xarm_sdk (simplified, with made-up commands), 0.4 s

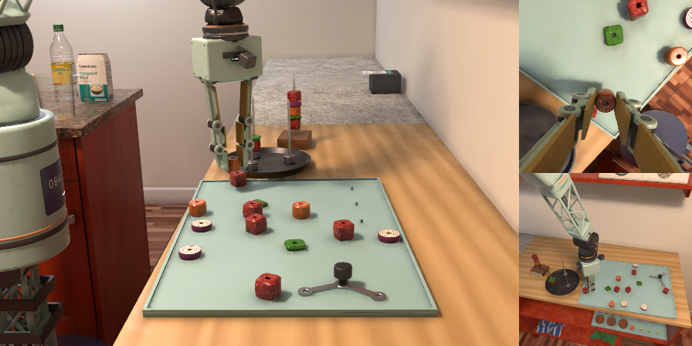R 606 -204 966, 1 0 -100, -86 -51 -1, 31. Base. Camera 745 -1412 1308, -7 95 -30, 100 6 -3
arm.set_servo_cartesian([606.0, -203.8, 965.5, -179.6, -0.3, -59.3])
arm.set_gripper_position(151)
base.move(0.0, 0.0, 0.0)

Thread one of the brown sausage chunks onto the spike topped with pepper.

arm.set_servo_cartesian([611.4, -144.7, 1045.1, -179.9, 0.0, -59.2])
arm.set_gripper_position(141)
base.move(0.0, -0.1, 0.0)
